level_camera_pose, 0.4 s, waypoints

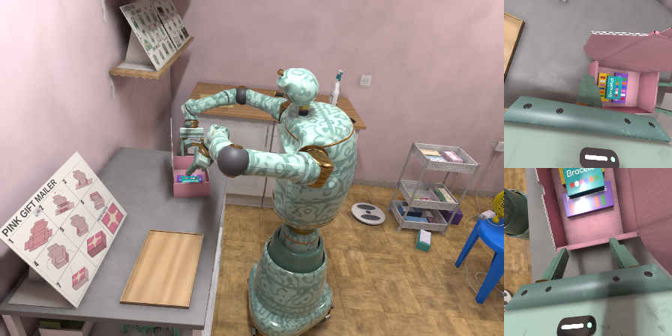R -208 795 1415, 9 90 -42, -98 0 -21, 76. L -178 726 1136, -52 85 8, -10 -15 98, 0. Base. Camera 877, 5 51 86, 100 -10 0
R448699604509590458402500479076 L456681534448585508490485598000 B500500500

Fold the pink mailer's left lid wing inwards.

R448701604509591459402500479076 L443679523428569511498481598000
